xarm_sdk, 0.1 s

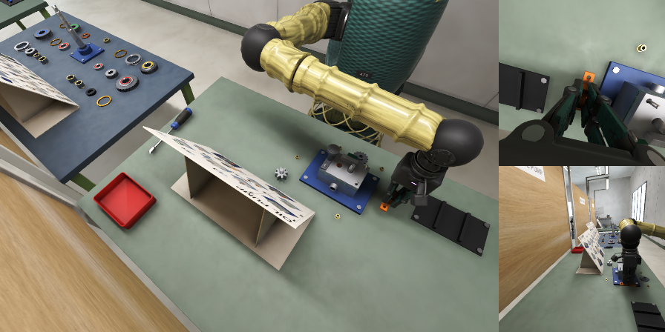R 732 171 69, 0 0 -100, -20 -98 0, 10. Base. Camera 1113 -21 674, -44 -29 -85, -43 90 -8
arm.set_servo_cartesian([731.8, 171.1, 68.9, 179.8, -0.1, -11.6])
arm.set_gripper_position(76)
base.move(0.0, 0.0, 0.0)

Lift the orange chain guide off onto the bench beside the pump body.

arm.set_servo_cartesian([731.4, 173.1, 38.7, 180.1, -0.2, -11.5])
arm.set_gripper_position(2)
base.move(0.0, 0.2, 0.0)
